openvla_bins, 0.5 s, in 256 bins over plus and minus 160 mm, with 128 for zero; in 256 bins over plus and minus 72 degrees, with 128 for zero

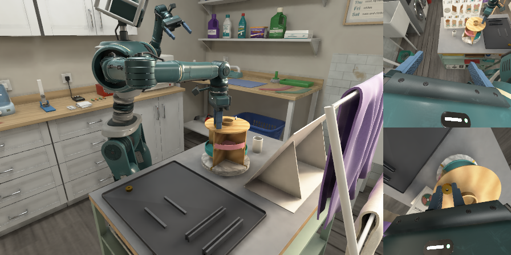R 102 -12 892, 2 92 38, -19 -37 91, 23. L -57 -536 1312, 60 76 -23, -76 47 -45, 110. Base. Camera 532, -1 -93 -37

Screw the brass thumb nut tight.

128 128 128 129 221 166 0 128 128 128 128 128 128 255 128 128 128
